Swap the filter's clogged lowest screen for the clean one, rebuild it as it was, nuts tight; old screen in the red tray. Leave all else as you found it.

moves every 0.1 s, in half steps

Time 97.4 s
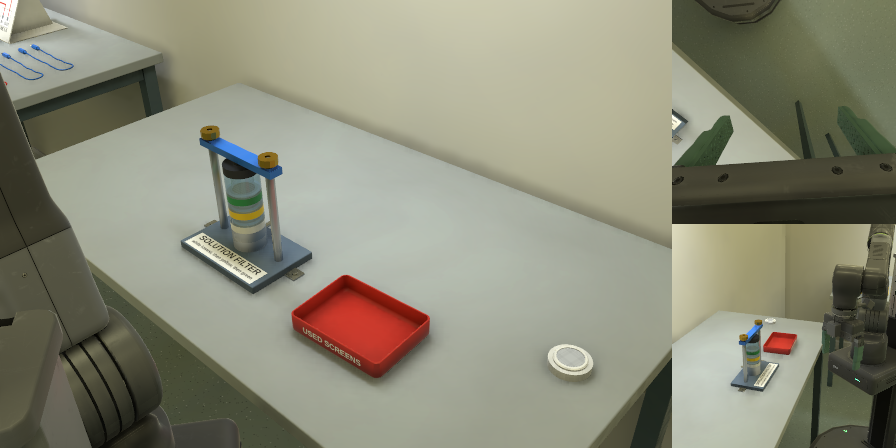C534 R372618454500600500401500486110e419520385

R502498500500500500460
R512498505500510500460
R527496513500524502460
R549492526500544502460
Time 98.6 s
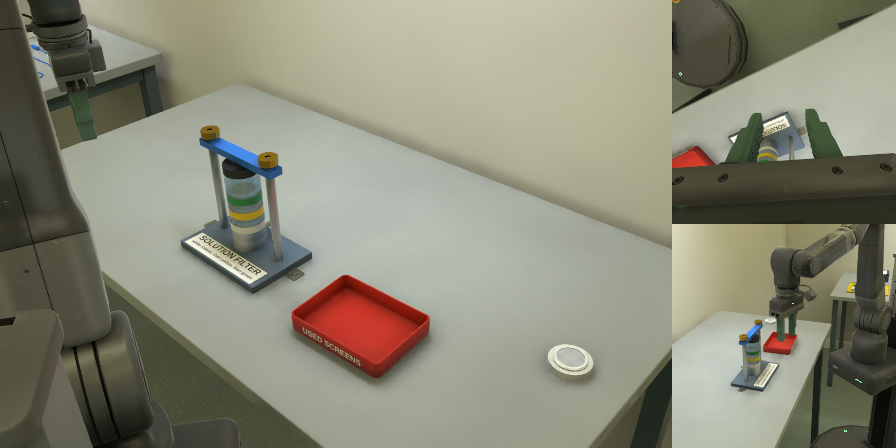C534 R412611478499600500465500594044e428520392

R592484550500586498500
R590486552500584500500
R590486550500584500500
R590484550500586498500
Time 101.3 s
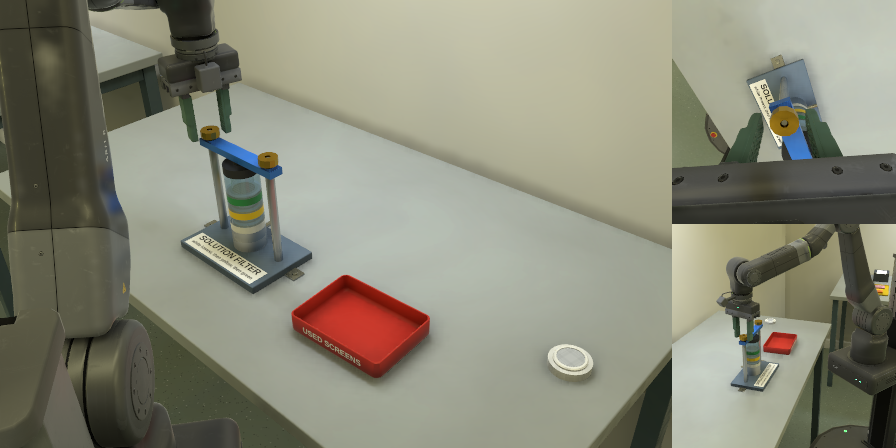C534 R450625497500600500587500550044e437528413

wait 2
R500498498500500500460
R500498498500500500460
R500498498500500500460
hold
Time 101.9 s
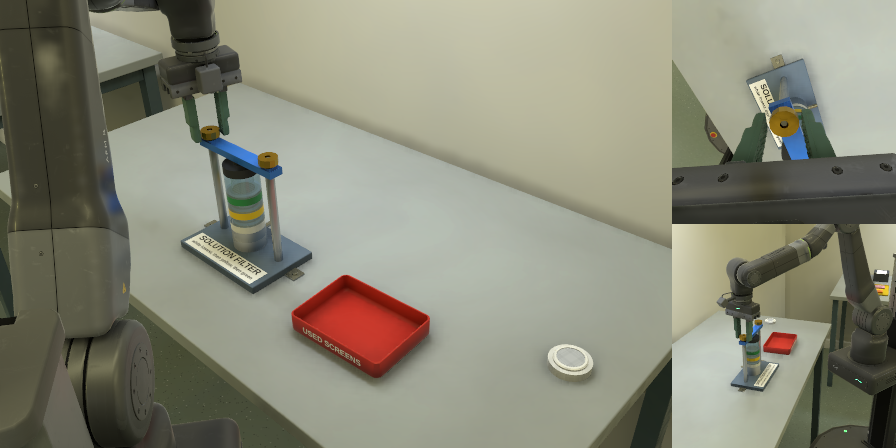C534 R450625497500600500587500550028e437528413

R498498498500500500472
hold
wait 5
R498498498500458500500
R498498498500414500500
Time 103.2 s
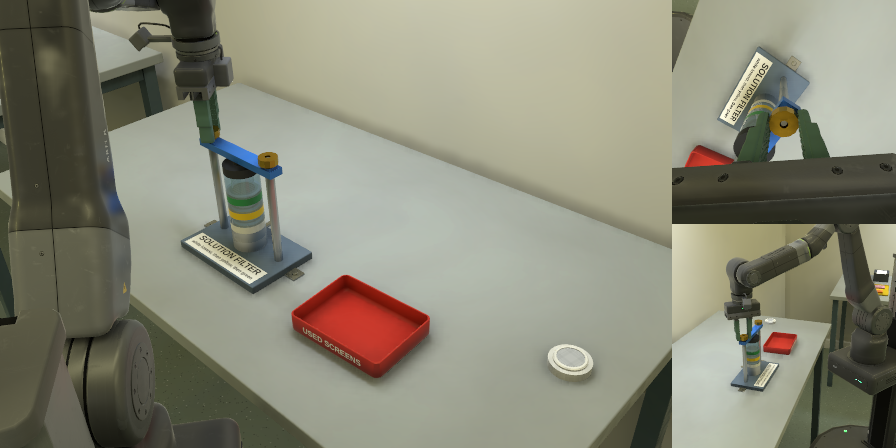C534 R450625497500600500499500600028e437528413

R498498498500378500500
R498498498500378500500
R498498496500378500500
R498498496500378500500
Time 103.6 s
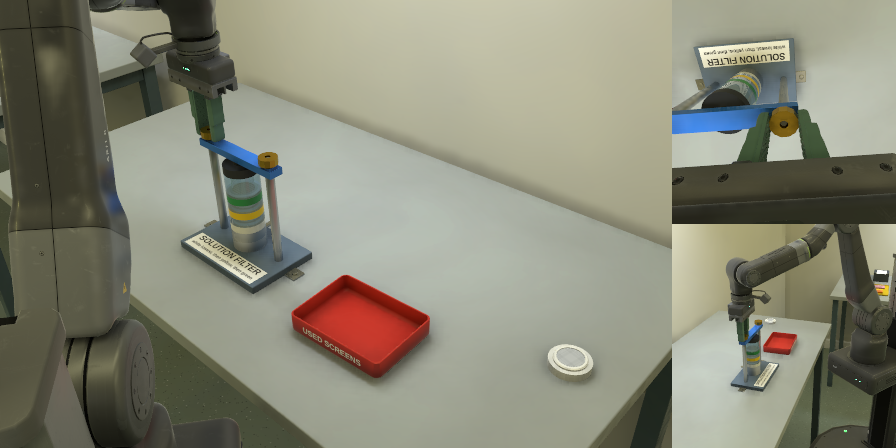C534 R450625497500600500421500561028e437528413

R498498496500378500500
R498498496500378500500
R498498496500378500500
R498498496500378500500
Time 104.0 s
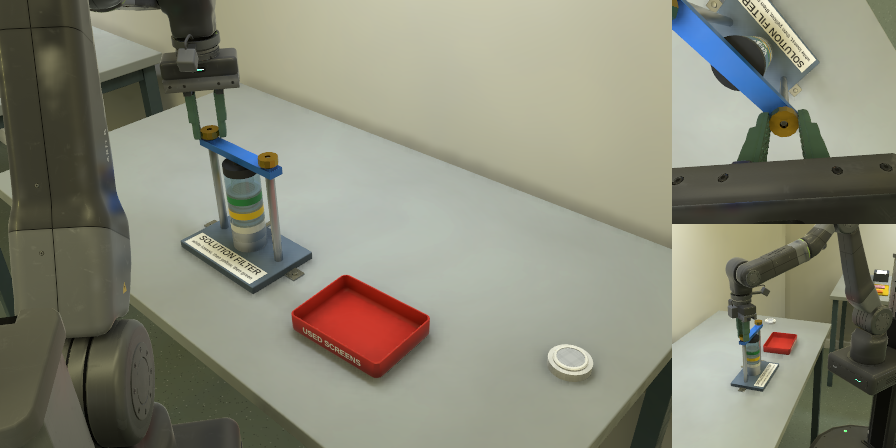C534 R450625497500600500403500477028e437528413

R498498496500378500500
R498498496500378500500
R500498496500378500500
R500498496500378500500
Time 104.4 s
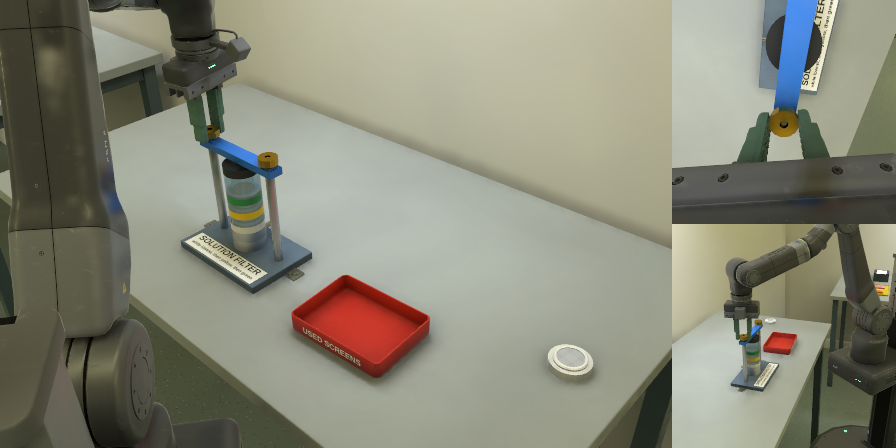C534 R450625497500600500458500409028e437528413

R500498496500378500500
R500498496500380500500
R500498498500380500500
R500498498500380500500
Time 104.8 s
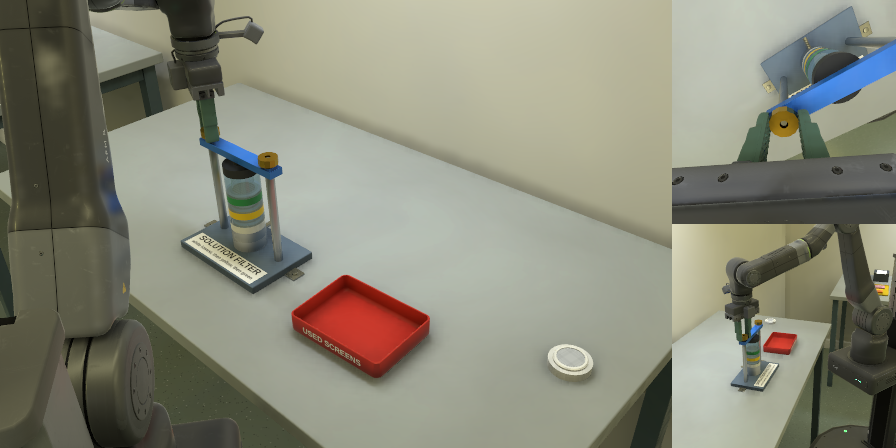C534 R450625497500600500544500410028e437528413

R500498498500386500500
R500498498500400500510
R500498498500438500509
hold
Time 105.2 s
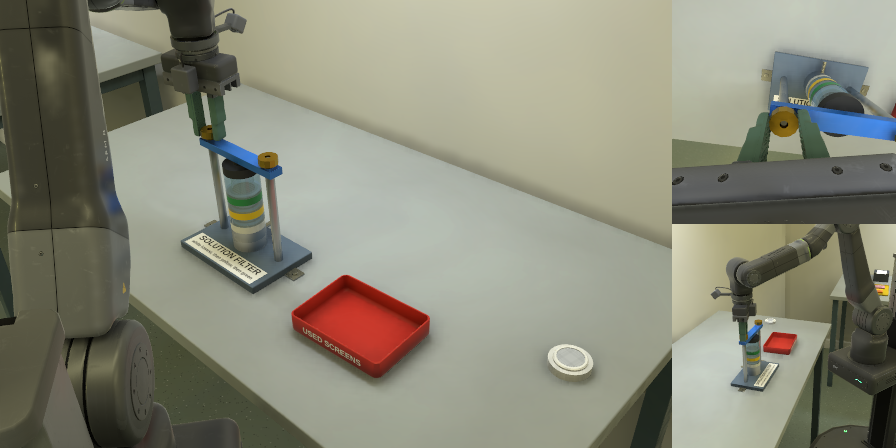C534 R450625497500600500587500450032e437528413

hold
R500498498500508500500
R500498498500542500500
R500498498500582500500
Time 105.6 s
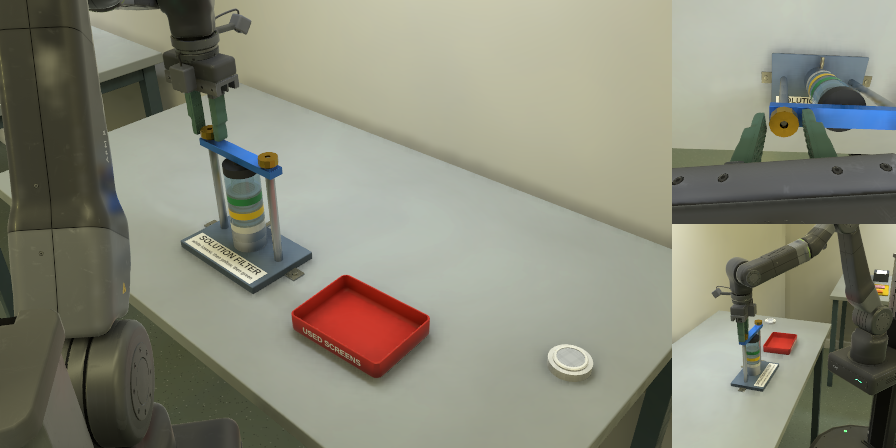C534 R450625497500600500574500433037e437528413

R500500498500606500500
R498500496500616500500
R498498496500620500500
R500498498500620500500
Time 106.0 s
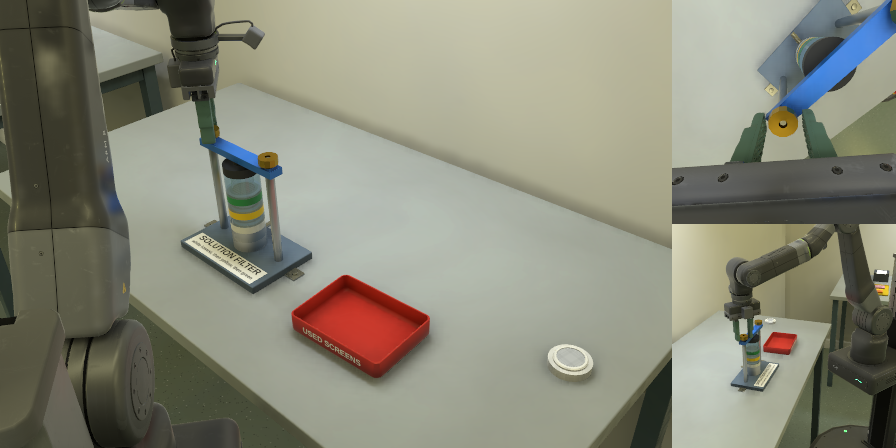C534 R450625496500600500498500400037e437528413

R500498498500620500500
R500500498500622500500
R500498498500622500500
R500498498500620500500
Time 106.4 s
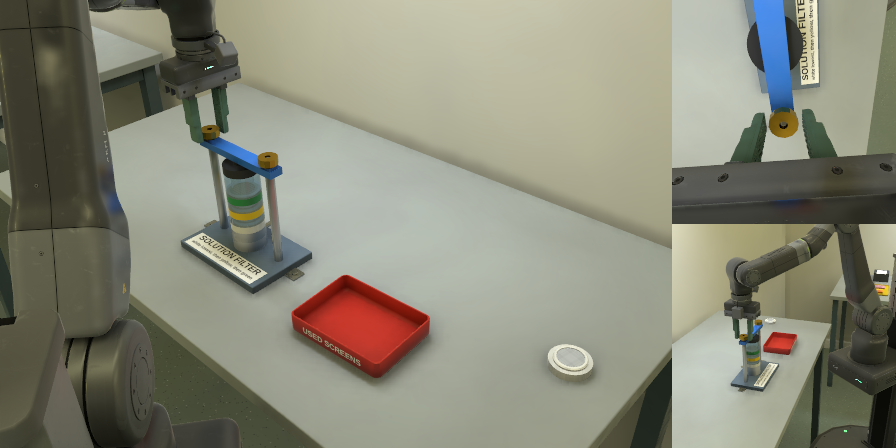C534 R450625497500600500420500440037e437528413

R500498498500620500500
R498498498500620500500
R498498498500620500500
R500500498500620500500
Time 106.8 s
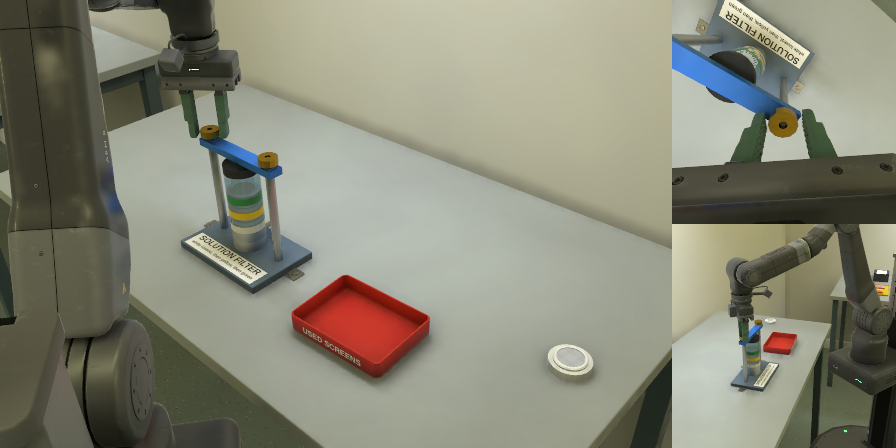C534 R450625497500600500403500524037e437528413

R500500498500620500500
R500498498500622500500
R500498498500622500500
R500498498500620500500
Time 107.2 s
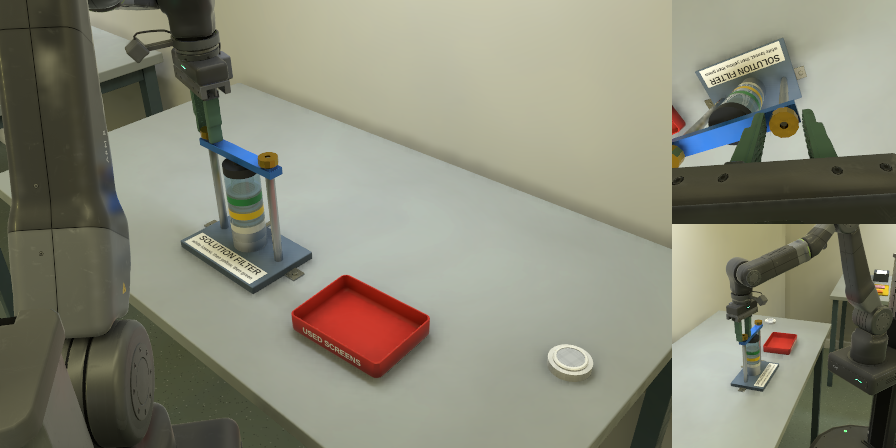C534 R450625497500600500458500591037e437528413

R500500498500620500500
R500498498500620500500
R500498498502620500500
R500498498502620500500
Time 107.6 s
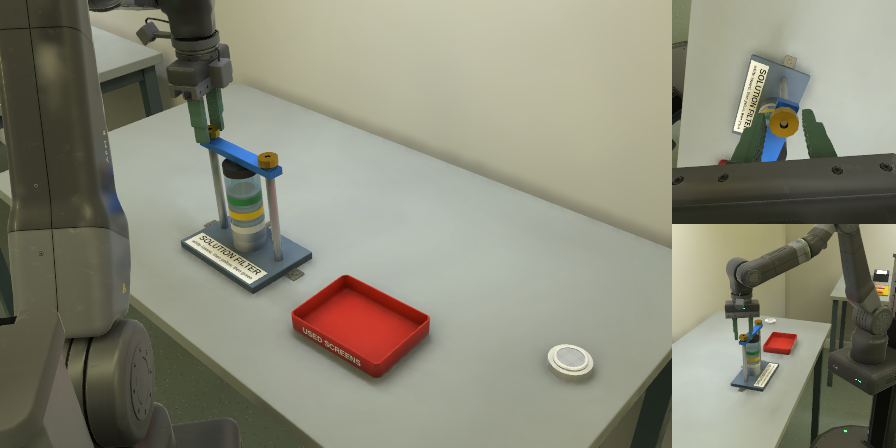C534 R450625497500600500544500590037e437528413

R498500498500614500500
R498500498500600500500
R500498498500560500500
R500496496500522500500
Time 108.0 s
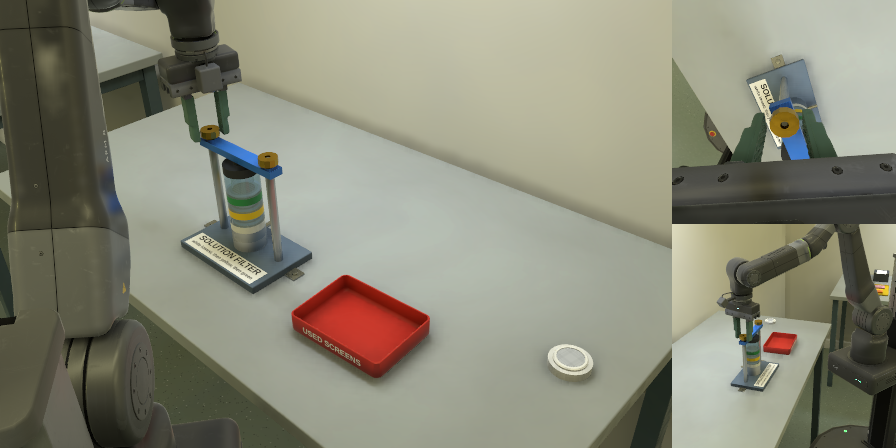C534 R450625497500600500586500550037e437528413

R500498498
hold
hold
hold
R500498498502500500463
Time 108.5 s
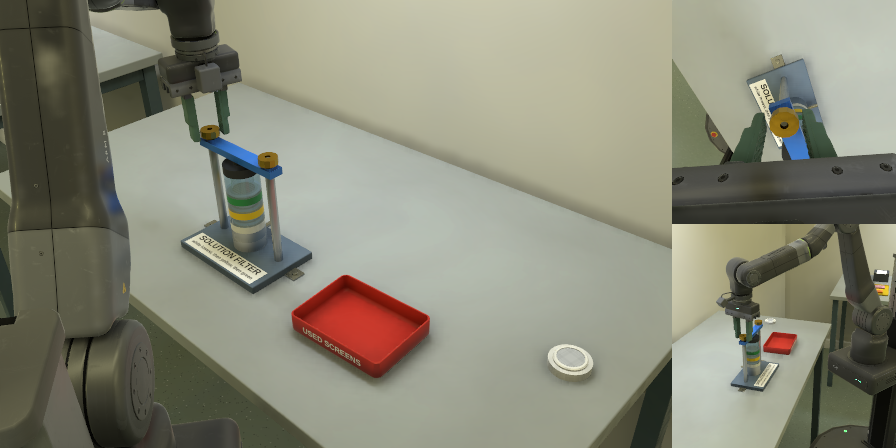C534 R450625497500600500587500550037e437528413

hold
R500498498500500500500
hold
hold
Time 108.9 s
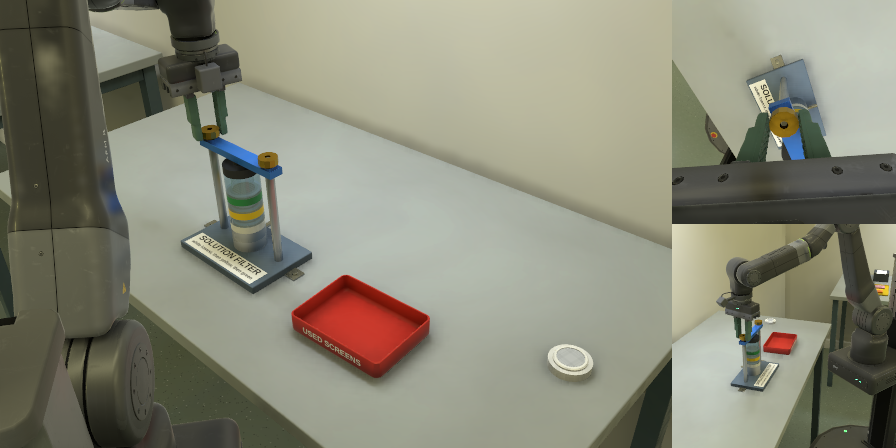C534 R450625497500600500587500550028e437528413

hold
R500500496500478500500
R500500496500436500500
R500500496500404500500
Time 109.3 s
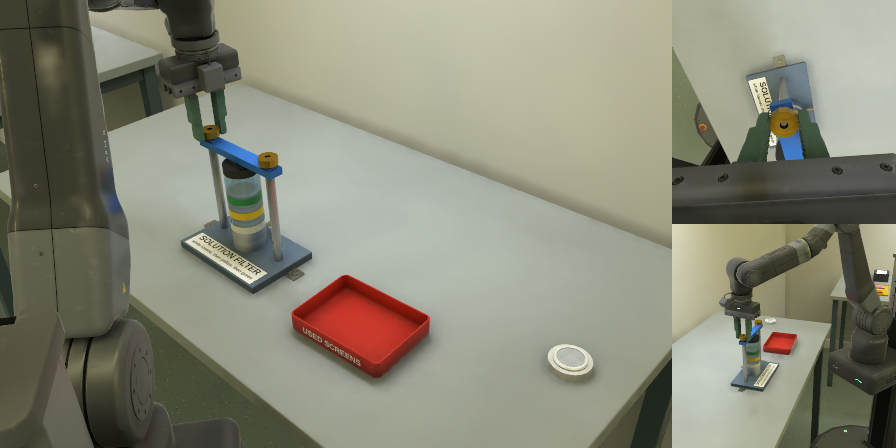C534 R450625497500600500574500567028e437528413

R500500496500388500500
R500500498500382500500
R500500498500380500500
R500500498500378500500
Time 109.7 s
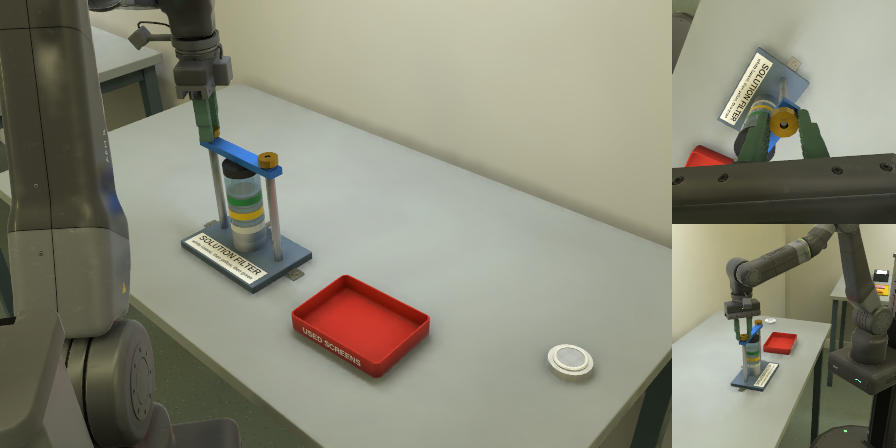C534 R450624497500600500498500600028e437528413

R500500498500378500500
R500500498500380500500
R500500498500380500500
R500500498500378500500
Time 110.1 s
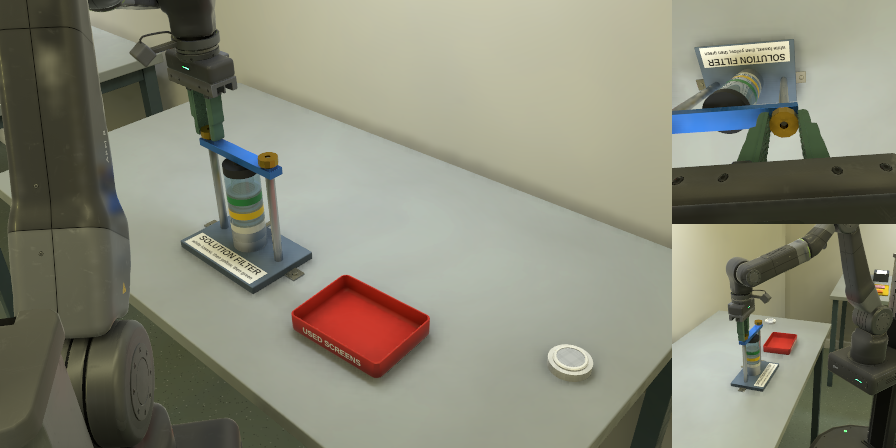C534 R450624497500600500421500561028e437528413

R500498498500378500500
R498498498500380500500
R498498498500380500500
R498498498500380500500
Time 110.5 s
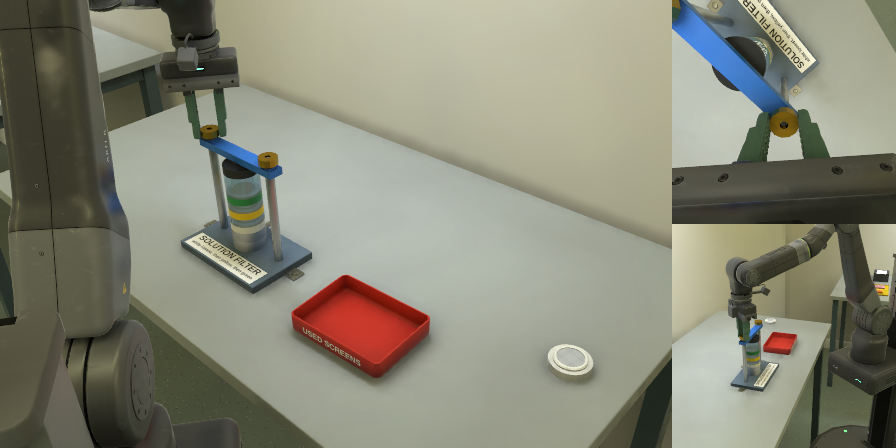C534 R450624497500600500403500476028e437528413

R498498498500378500500
R498498498500378500500
R498498498500380500500
R498498498500380500500
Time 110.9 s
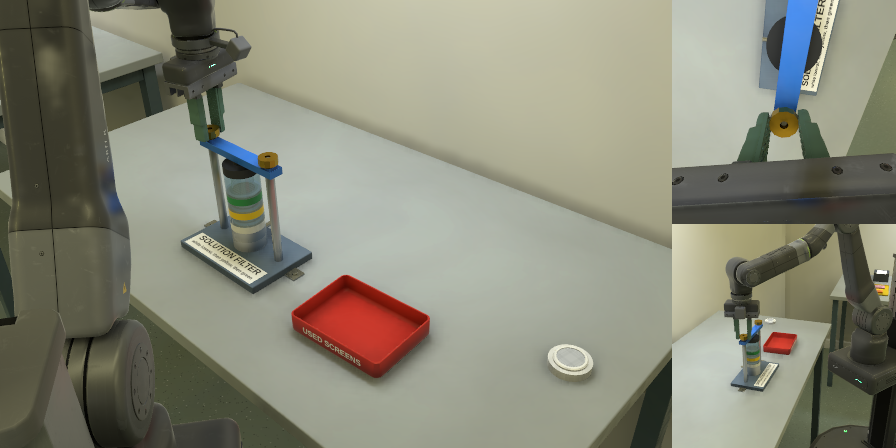C534 R450624497500600500458500409028e437528413

R498498498500378500500
R498498498500378500500
R498498498500380500500
R498498498500384500500
